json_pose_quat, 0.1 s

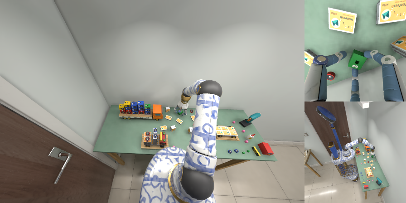R 583 -73 26, 0 0 -100, 85 53 0, 51, tips 0 -33 147, 29 17 147, -30 17 147. Base. Camera 19 156 799, 66 4 -75, 6 -100 0
{"arm": {"position": [0.583, -0.073, 0.026], "rotation": [0.000, 0.482, 0.876, 0.000], "gripper": 0.051, "thumb": [0.000, -0.033, 0.147], "index": [0.029, 0.017, 0.147], "middle": [-0.030, 0.017, 0.147]}, "base": [0.000, 0.000, 0.000]}

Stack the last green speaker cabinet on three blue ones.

{"arm": {"position": [0.583, -0.073, 0.024], "rotation": [0.001, 0.483, 0.876, 0.001], "gripper": 0.034, "thumb": [0.000, -0.027, 0.146], "index": [0.023, 0.013, 0.146], "middle": [-0.023, 0.013, 0.146]}}
